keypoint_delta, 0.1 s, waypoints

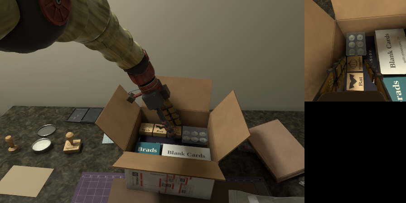R 75 470 593, 46 89 0, -13 6 -99, 58. Camera 587, 0 52 85, 100 0 0

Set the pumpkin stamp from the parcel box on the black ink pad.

R501504503500501494500497494
